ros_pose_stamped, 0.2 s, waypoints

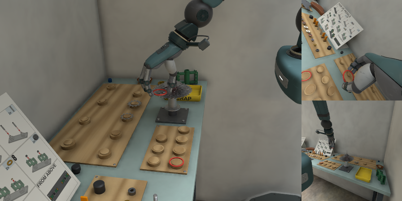R 495 189 185, 2 1 -100, 93 36 2, 37, tips 16 19 125, 24 72 125, 7 71 125. Base. Camera 329 951 533, 22 -87 -44, -97 -22 -5
pose: {position: {x: 0.4954, y: 0.1889, z: 0.1850}, orientation: {x: 0.565, y: 0.825, z: 0.011, w: 0.004}}
gripper: {position: 0.0370}
thumb: {thumb_x: 0.0156, thumb_y: 0.0195, thumb_z: 0.1245}
index: {index_x: 0.0242, index_y: 0.0715, index_z: 0.1255}
middle: {middle_x: 0.0066, middle_y: 0.0715, middle_z: 0.1251}
base: {forward: 0.0000, left: 0.0000, turn_left: 0.000}

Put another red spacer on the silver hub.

pose: {position: {x: 0.4953, y: 0.1433, z: 0.2187}, orientation: {x: 0.599, y: 0.801, z: 0.007, w: 0.007}}
gripper: {position: 0.0220}
thumb: {thumb_x: 0.0154, thumb_y: 0.0256, thumb_z: 0.1232}
index: {index_x: 0.0236, index_y: 0.0687, index_z: 0.1249}
middle: {middle_x: 0.0066, middle_y: 0.0697, middle_z: 0.1246}
base: {forward: 0.0001, left: 0.0000, turn_left: 0.000}
